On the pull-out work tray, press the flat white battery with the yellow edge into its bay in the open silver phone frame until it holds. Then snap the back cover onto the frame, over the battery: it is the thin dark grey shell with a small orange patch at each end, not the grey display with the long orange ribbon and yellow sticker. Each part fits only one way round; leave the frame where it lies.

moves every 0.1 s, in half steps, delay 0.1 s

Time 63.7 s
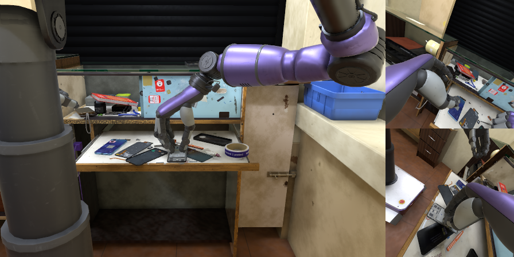C518 R485597503505600501400504504015t527560718i537600719m507602719r478603713l452607691e602507424 L388550497564551557564505424085t526474718i537362719m507362719r478361713l452357691e349539307

Ri500504501
R505528495
R505518495t499503500
R503508495t499503500i500504502
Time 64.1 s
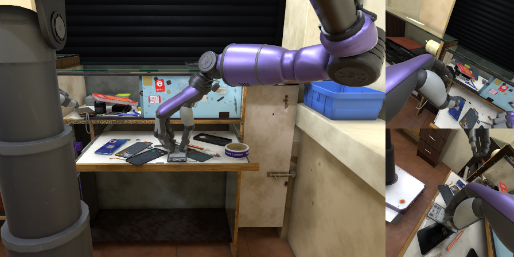C518 R485597503505600500400505504014t526561718i537601719m507602719r478603713l452607691e602507425 L388550497564551557564505424085t526474718i537362719m507362719r478361713l452357691e349539307

R501504496
R501504496
Ri500504501
R499504496
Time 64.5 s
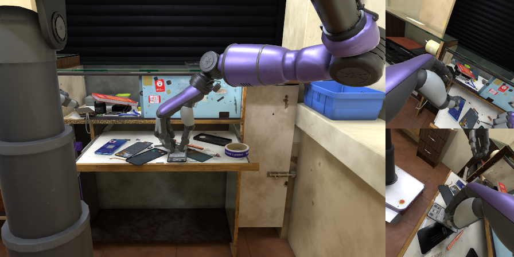C518 R486597503504600501400504504012t526564718i537601720m507602719r478603713l452607691e603507424 L388550497564551557564505424085t526474718i537362719m507362719r478361713l452357691e349539307

Rt500499499
hold
Rt501498500i500505501
R501504496500502500500
R501504496500508502500
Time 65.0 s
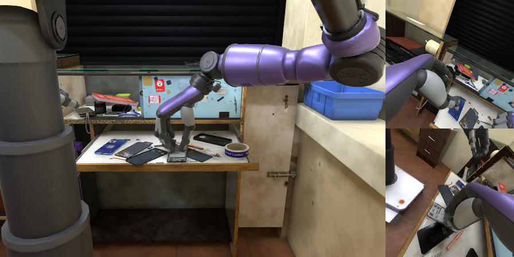C518 R485597503504600501400504504013t526563717i536601720m507602719r478603713l452607691e603506424 L388550497564551557564505424085t526474718i537362719m507362719r478361713l452357691e349539307

R502504498500516502500
R502504498502522502500
R502502500502526500500i501503500
R502504500502530500500i501502500
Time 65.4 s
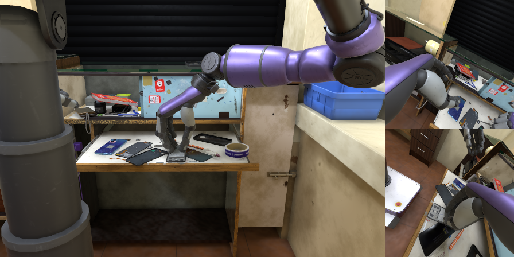C518 R485597503502600500401502515015t526562718i536604720m507602719r478603713l452607691e604507420 L388550497564551557564505424085t526474718i537362719m507362719r478361713l452357691e349539307

R500504502502528500500
R500502498502522500500i500500501
R500502498504514499500i500499500
hold
